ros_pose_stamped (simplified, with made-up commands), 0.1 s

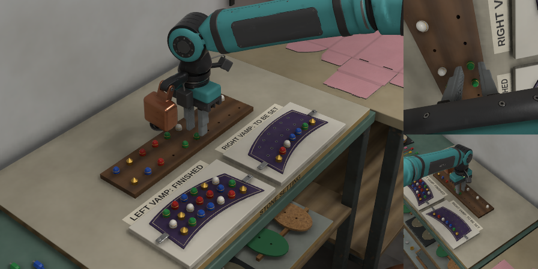R 570 361 862, 0 0 -100, -94 -33 0, 26. Camera -405 901 1648, 70 -40 -59, -51 -86 -3
pose: {position: {x: 0.5701, y: 0.3606, z: 0.8622}, orientation: {x: 0.816, y: -0.578, z: 0.001, w: 0.002}}
gripper: {position: 0.0260}

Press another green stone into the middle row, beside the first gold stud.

pose: {position: {x: 0.5705, y: 0.3612, z: 0.8620}, orientation: {x: 0.816, y: -0.578, z: 0.000, w: 0.000}}
